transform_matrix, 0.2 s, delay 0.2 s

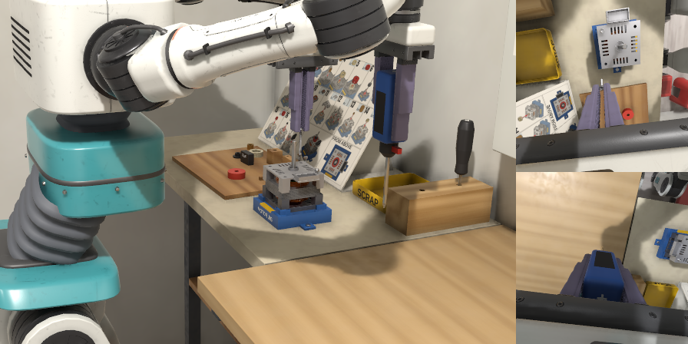R 438 -273 244, 0 0 -100, 1 100 0, 42. L 467 79 159, 0 1 -100, -100 -1 0, 8. Base. Camera -267 -1302 575, 40 86 -31, 91 -42 2
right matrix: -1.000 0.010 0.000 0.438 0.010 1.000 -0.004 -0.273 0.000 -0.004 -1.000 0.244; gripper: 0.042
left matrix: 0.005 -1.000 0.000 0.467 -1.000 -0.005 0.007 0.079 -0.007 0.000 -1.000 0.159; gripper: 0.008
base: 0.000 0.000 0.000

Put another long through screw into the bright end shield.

right matrix: -1.000 0.010 0.001 0.438 0.010 1.000 -0.003 -0.272 -0.001 -0.003 -1.000 0.245; gripper: 0.028
left matrix: 0.005 -1.000 0.000 0.453 -1.000 -0.005 0.001 0.047 -0.001 0.000 -1.000 0.162; gripper: 0.000
